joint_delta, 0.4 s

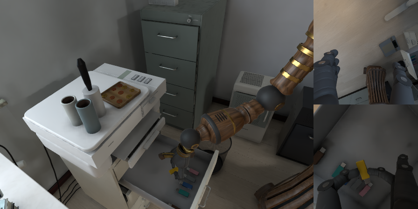R joints 13 9 68 0 -68 99, 567 -348 60, 23 -15 -96, -18 -98 11, 16, tips 0 -23 129, 23 84 143, 0 11 131, -23 88 141. L joints 53 0 61 0 -114 90, 699 237 389, 0 0 -100, 0 -100 0, 126, tips 0 76 145, 23 -74 147, 0 -74 147, -23 -74 147. Torso joints 672. Camera 773 76 852, -26 -72 -65, -92 40 -7

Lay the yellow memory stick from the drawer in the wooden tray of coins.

R418448722371409550485t500506497i500505497m500492496r500502499 L500499499499501500500
